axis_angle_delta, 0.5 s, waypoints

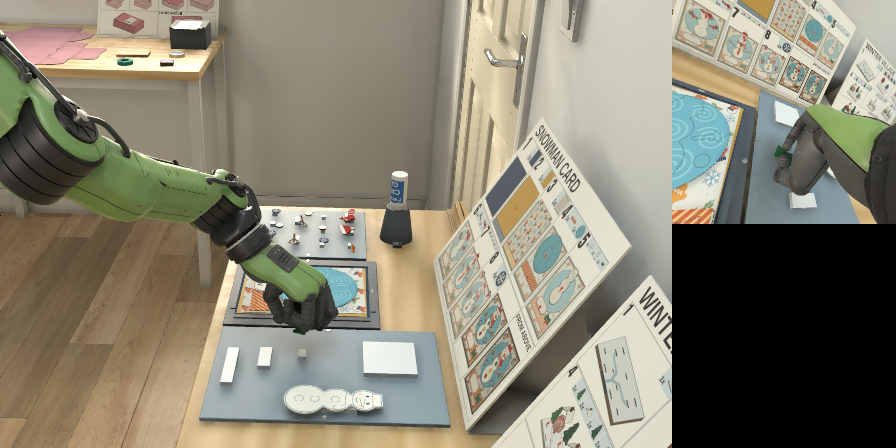R 270 -608 23, 1 -9 -100, -18 -98 9, 2, tips 18 34 106, 18 58 108, 7 44 67, -10 42 60. Base. Camera -610 -826 645, 88 18 -45, 21 -98 2

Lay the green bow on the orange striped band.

position: 0.2 0.0 0.0; rotation: 1.00 -0.06 0.04 0.2; gripper: 0.0; thumb: 0.0 0.2 -0.1; index: 0.0 -0.3 -0.1; middle: 0.0 0.1 -0.1; ring: 0.0 0.0 0.0
base: -1.9 -0.1 6.3
